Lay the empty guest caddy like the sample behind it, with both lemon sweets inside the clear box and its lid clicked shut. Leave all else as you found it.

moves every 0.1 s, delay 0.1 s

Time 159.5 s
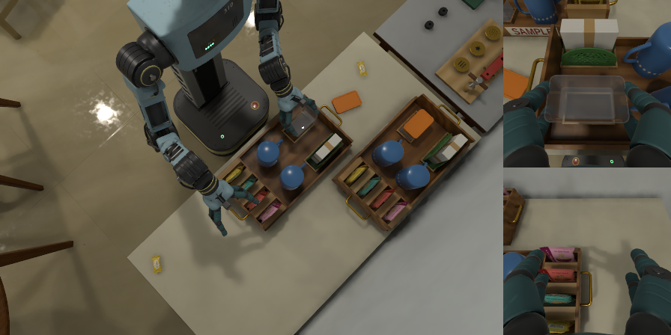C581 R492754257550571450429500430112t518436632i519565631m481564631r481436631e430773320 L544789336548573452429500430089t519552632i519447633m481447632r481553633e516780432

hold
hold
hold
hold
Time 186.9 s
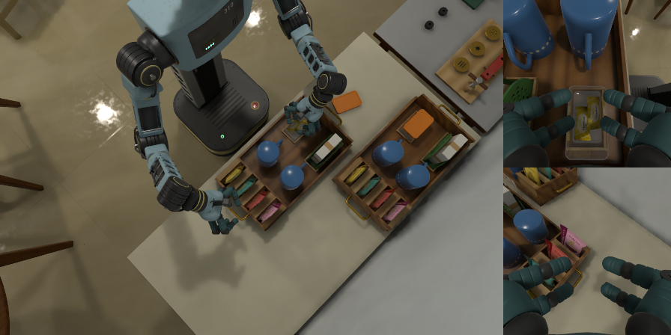C581 R492754256567571478487481403032t519475610i519524609m481524609r481476609e423768313 L540792332458581459430500572033t519525610i519475610m481477609r481524608e538774421

L503473503499503498500
L504470503497508495500
L505473503495514492500e522489495
L505480502493518490500e524488498
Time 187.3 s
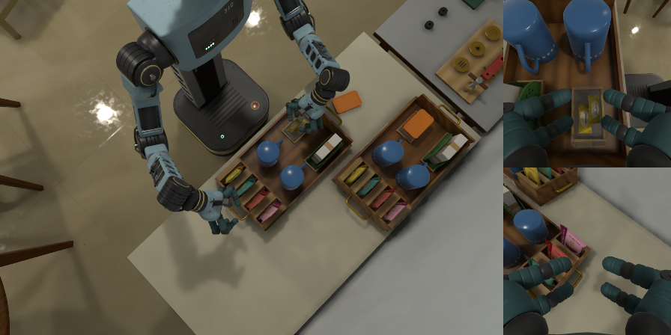C581 R492754256567571478487481403032t519475610i519524609m481524609r481476609e423768313 L542784332459582459435505576033t519525610i519475610m481475609r481525609e542772420

L505487502492521489500
L505492501492522488500
L504495501492522488500
L504497501492522488500
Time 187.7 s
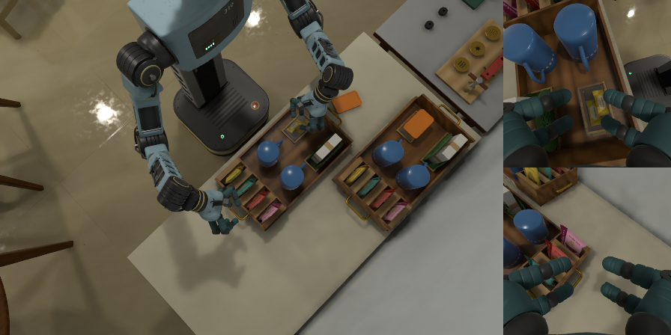C581 R492754256567571478487481403032t519475610i519524609m481524609r481476609e423768313 L543781332461584462455518587033t519525610i519475610m481475609r481525609e548769420

L504498501493522488500
L505499501493522488500
L505499502493523488500
L506499502493523488500
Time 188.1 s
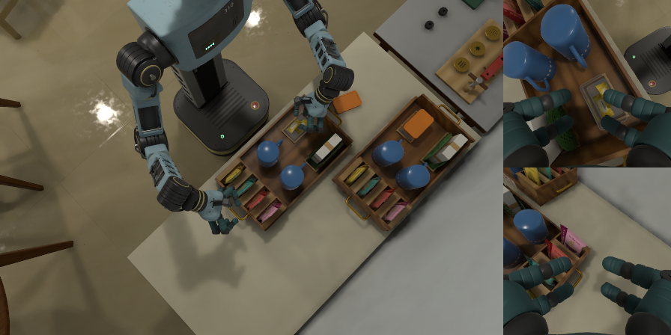C581 R492754256567571478487481403032t519475610i519524609m481524609r481476609e423768313 L545780332463586465479529593033t519525610i519475610m481475609r481525609e552767419

L506499503493523488500
L507500503493523488500
L508500504494523488500
L508500504494523489500
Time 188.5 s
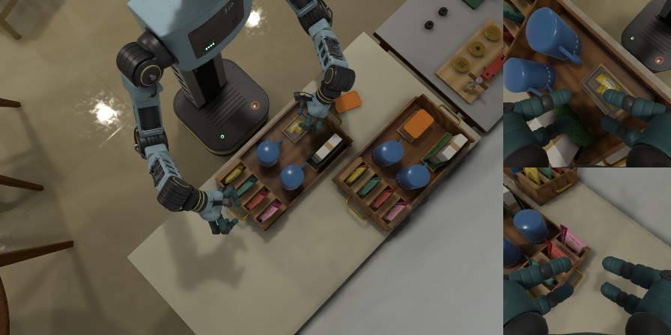C581 R492754256567571478487481403032t519475610i519524609m481524609r481476609e423768313 L547780333466589468511538592033t519525610i519475610m481475609r481525609e555764420

L508499504494523489500
L509500505495523489500
L509499505495523489500
L510499506495523489500
